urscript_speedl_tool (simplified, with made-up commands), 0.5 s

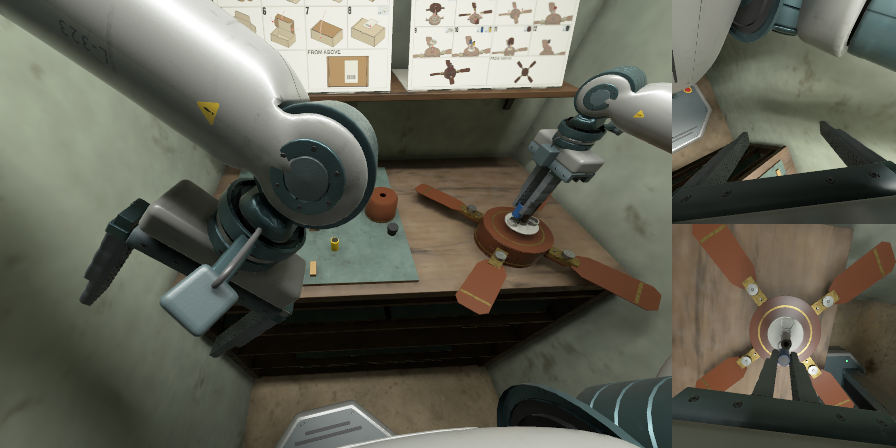R 461 409 444, 0 100 0, 3 0 -100, 20. L -190 271 109, -70 70 -12, -71 -68 16, 128. Base. Camera 560, 0 73 68, 100 0 0

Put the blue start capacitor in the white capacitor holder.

right: speedl(in_tool([0.010, 0.000, 0.018, 0.00, 0.00, 0.00]), a=5)
right: rq_move(255)
left: speedl(in_tool([0.000, 0.000, 0.000, 0.00, 0.00, 0.00]), a=5)
left: rq_move(0)
set_base([0.000, 0.000, 0.000])
